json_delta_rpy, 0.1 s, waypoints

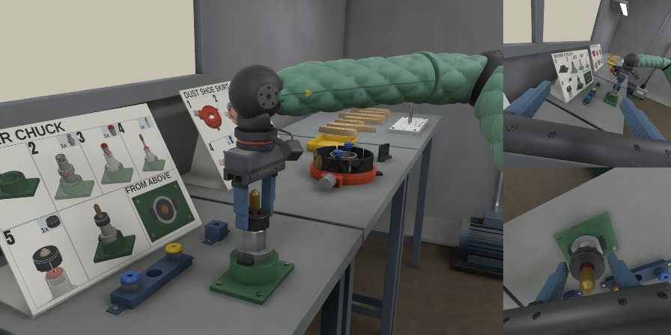R 545 -334 123, 1 0 -100, 11 99 0, 62. L 579 239 354, 42 -90 -14, -91 -42 3, 110. Base. Camera 169 312 429, 49 -82 -28, -86 -51 0

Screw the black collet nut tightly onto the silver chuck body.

{"right": {"position": {"x": -0.7, "y": 0.2, "z": 0.0}, "rotation": {"roll": 0.0, "pitch": 0.1, "yaw": 38.6}}, "left": {"position": {"x": 0.0, "y": 0.5, "z": -0.3}}, "base": {"forward": 0.0, "left": 0.7, "turn_left": 0.0}}
